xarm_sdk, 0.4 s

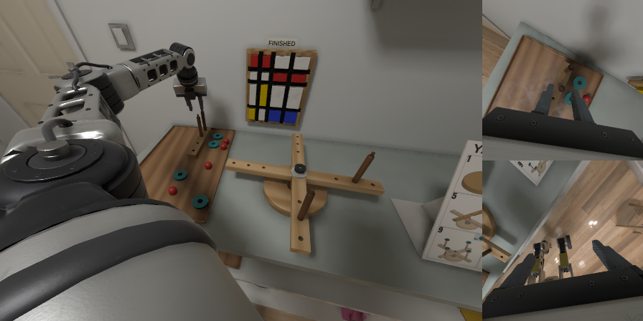R 363 -178 269, 0 0 -100, 0 -100 0, 110. L 396 697 174, 20 28 -94, 81 -59 0, 34. Base. Head 49 41. Camera 95 64 474, 49 57 -66, 76 -65 0
right.set_servo_cartesian([362.6, -178.3, 268.7, -179.9, 0.0, 0.0])
right.set_gripper_position(850)
left.set_servo_cartesian([395.7, 697.4, 174.3, 179.9, -20.1, 53.9])
left.set_gripper_position(262)
base.move(0.0, 0.0, 0.0)
head.move(49.2, 41.3)

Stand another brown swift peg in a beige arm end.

left.set_servo_cartesian([396.2, 695.7, 152.1, 179.8, -20.1, 53.9])
